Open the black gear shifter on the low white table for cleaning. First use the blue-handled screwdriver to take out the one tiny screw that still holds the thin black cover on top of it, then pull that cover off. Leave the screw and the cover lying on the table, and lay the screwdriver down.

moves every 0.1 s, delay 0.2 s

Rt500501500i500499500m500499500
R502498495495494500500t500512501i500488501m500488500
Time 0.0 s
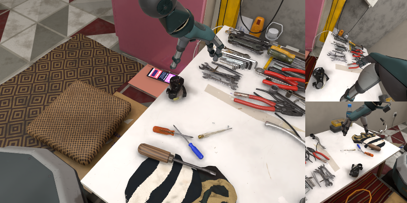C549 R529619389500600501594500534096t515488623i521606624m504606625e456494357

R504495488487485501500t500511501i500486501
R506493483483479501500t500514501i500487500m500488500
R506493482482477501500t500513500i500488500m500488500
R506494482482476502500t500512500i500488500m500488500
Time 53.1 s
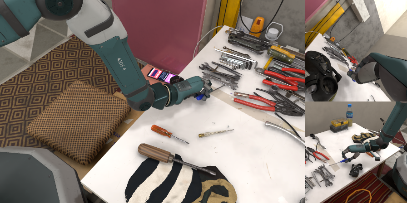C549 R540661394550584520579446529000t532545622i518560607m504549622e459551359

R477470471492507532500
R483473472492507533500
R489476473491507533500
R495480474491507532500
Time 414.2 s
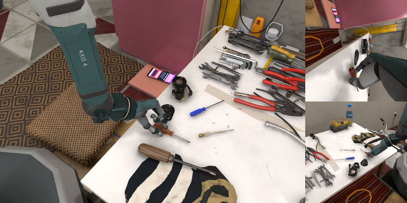C549 R508668367554578468552499585006t515533624i515562625m507545564e455538354

Rt500499500i500499500
Rt500498500i500502500
Rt500496500i500504500
Rt500491500i500508500m500500502
Rt500491500m500499505
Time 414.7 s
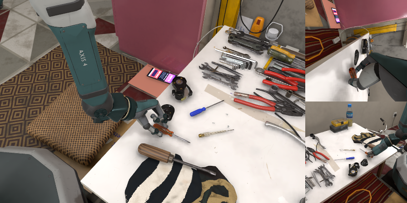C549 R508668367554578468552499585009t515531624i515564625m507545564e455538354

Rt500494500i500503500m499500506
Rt500498500m499500506
Rm500500505
Rm500500502
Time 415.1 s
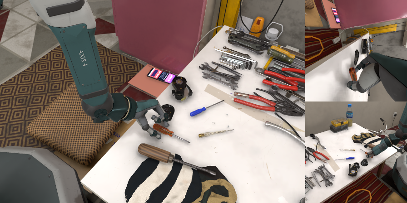C549 R508668367554577468552499585020t515523624i515571625m507544568e455538354

Rm500500502
Rm500500502
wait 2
R497483503503502501500
R493467505506504502500
R492461505509506502500
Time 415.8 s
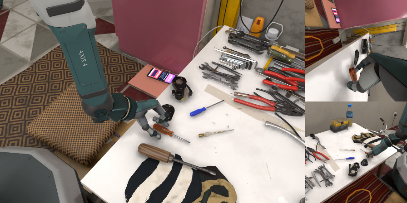C549 R507668367554578468553499585020t515522624i515571625m506544574e455538354

R492466503512509502500
R493472501514510502500
R493478499514511502500
R495485498514511502500
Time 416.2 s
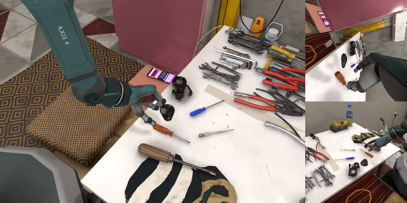C549 R504654369550583473560490579020t515522624i515571625m506544574e446525352

R496490497513510501500
R498495498508506501500
hold
hold
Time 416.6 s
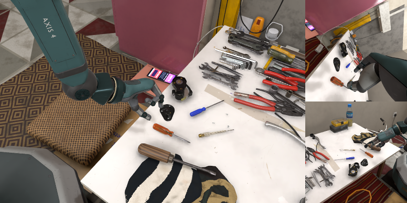C549 R501647369544588484572475565020t515522624i515571625m506544574e442520350

hold
R496493499506504500500t501488500i500513500
R491485498512508501500t501476500i500524500
R489481497514509501500t500469499i500532499
R490482498514509501500t500477498
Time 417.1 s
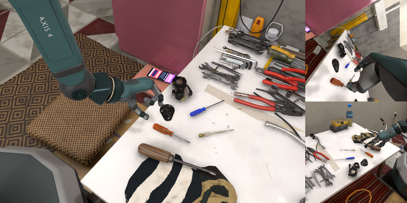C549 R500645369543590488575472559029t515516625i515578625m506544574e441519349

R490483498515509501500t500487498i500511498
R490483497515509501500
R490482497515509501500
R490484498514508501500
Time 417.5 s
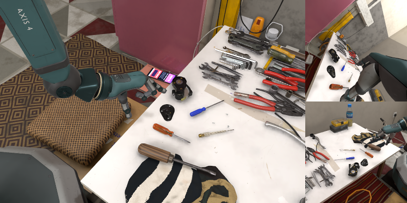C549 R496637368541591502583462542071t515489623i515604624m506544574e436514347

R494490499509505501500
R498497499
hold
hold
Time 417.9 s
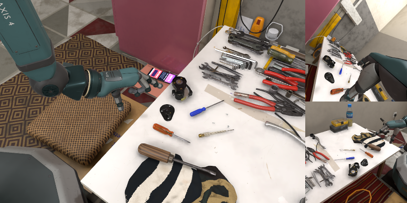C549 R492632368540591513587458527072t515488623i515606624m506544574e431510345

hold
hold
hold
hold
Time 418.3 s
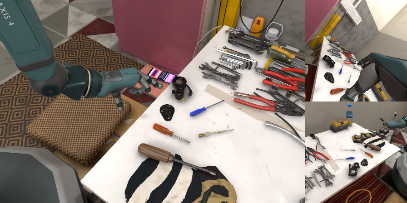C549 R492632368540591513587458527072t515488623i515606624m506544574e431510345

hold
hold
hold
hold
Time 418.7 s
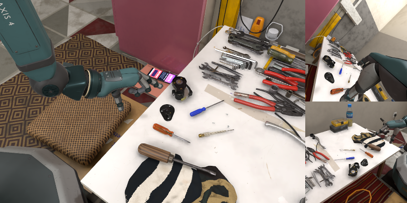C549 R492632368540591513587458527072t515488623i515606624m506544574e431510345

done
